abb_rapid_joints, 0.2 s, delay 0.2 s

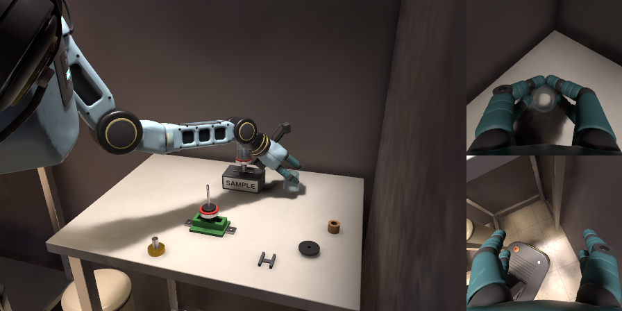R joints -41 14 -2 104 47 -33 45, 281 -193 818, 49 38 -78, 46 -88 -14, 112, tips 19 -66 131, 19 66 131, -19 66 131, -19 -66 131. L joints 19 -3 11 65 6 -36 74, 645 268 914, 74 -1 -67, -1 -100 0, 0, tips 19 10 127, 19 -6 126, -19 -26 131, -19 25 131. Torso joints 889. Base. Camera 139 -546 1401, 34 84 -42, 93 -38 -2
T_ROB_R: MoveAbsJ [-41.1,13.7,-2.4,103.7,46.9,-33.0,44.9], vmax, fine, tool0;
T_ROB_R: g_MoveTo 111.7;
T_ROB_R: Set_thumb [18.6,-65.8,131.2];
T_ROB_R: Set_index [18.6,65.7,131.2];
T_ROB_R: Set_middle [-18.6,65.7,131.2];
T_ROB_R: Set_ring [-18.6,-65.7,131.2];
T_ROB_L: MoveAbsJ [18.9,-2.9,11.0,64.9,5.5,-36.2,73.8], vmax, fine, tool0;
T_ROB_L: g_MoveTo 0.0;
T_ROB_L: Set_thumb [18.6,9.5,127.5];
T_ROB_L: Set_index [18.6,-5.9,125.7];
T_ROB_L: Set_middle [-18.6,-26.2,131.0];
T_ROB_L: Set_ring [-18.6,25.2,131.2];
Set_torso [888.9];
Set_base [0.0,0.0,0.0];

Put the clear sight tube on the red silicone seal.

T_ROB_L: MoveAbsJ [18.9,-2.9,11.0,65.0,5.5,-36.3,73.8], vmax, fine, tool0;
T_ROB_L: Set_thumb [18.6,6.4,126.1];
T_ROB_L: Set_index [18.6,-1.8,123.4];
T_ROB_L: Set_middle [-18.6,-2.2,123.3];
T_ROB_L: Set_ring [-18.6,1.3,122.5];
Set_base [0.1,-0.1,0.0];
